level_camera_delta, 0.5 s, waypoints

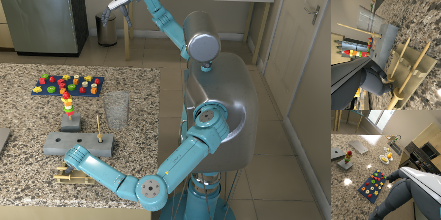R -200 607 1403, 0 100 0, -100 0 -1, 96, tips 15 -12 123, 21 106 124, 4 106 125. L -346 963 837, -51 86 1, -2 0 -100, 1, tips 15 -35 124, 16 -58 125, 6 -44 73. Base. Camera 991, 2 62 79, 100 -4 0

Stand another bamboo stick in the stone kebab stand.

L500472502500498496499t501488496i502512496m500500494 B500500500
